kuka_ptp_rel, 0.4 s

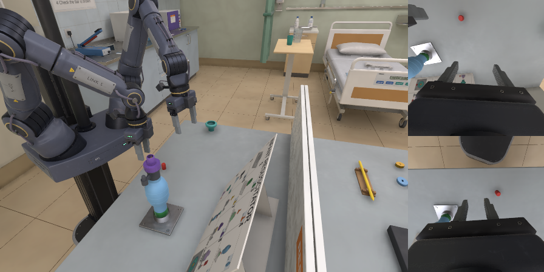R joints -23 40 16 108 -35 52 40, 376 5 137, 0 -1 -100, -38 92 0, 38. L joints -20 22 -8 106 -23 52 28, 451 160 205, 12 0 -99, -3 100 0, 82. Torso joints 532. Base. Camera 967 -387 625, -53 66 -53, 80 60 -3

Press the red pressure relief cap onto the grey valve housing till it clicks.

R: PTP_REL {A1 -8.44, A2 12.51, A3 -3.26, A4 -6.33, A5 -1.83, A6 -4.81, A7 10.59}
L: PTP_REL {A1 9.64, A2 -3.96, A3 -4.29, A4 6.15, A5 0.38, A6 -5.00, A7 -7.82}
